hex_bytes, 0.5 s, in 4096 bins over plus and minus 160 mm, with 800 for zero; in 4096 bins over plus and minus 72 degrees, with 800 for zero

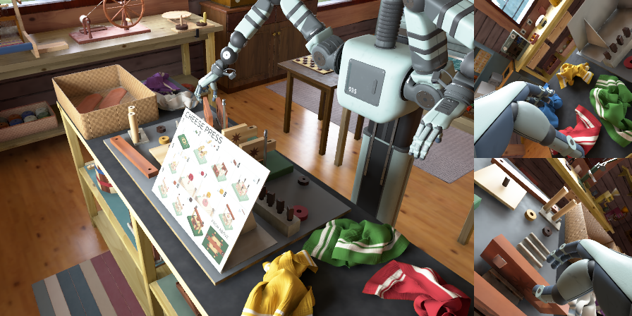R -126 685 1485, 0 100 0, -98 0 -19, 39, tips 13 13 104, 20 65 105, 6 65 106, -8 34 55. L 440 478 776, 0 100 0, 82 0 58, 81, tips 13 10 103, 18 -89 104, 3 -89 105, -11 -90 102. Base. Camera 1633, 0 55 84, 100 0 0

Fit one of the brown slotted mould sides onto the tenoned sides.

7FA7F5968800800800B0D80285880080079B801800789801800800800800800800800800800000800800800800800800800800800800800800800800800
